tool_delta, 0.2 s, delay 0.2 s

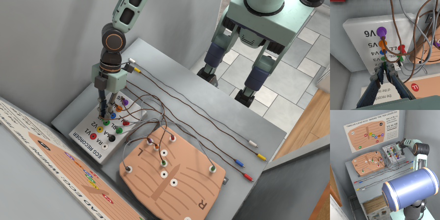R -252 736 299, -28 82 -51, 87 0 -49, 10. Base. Camera 828, -5 92 39, 100 5 0

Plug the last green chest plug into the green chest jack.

R504500503500500500490 B500500500
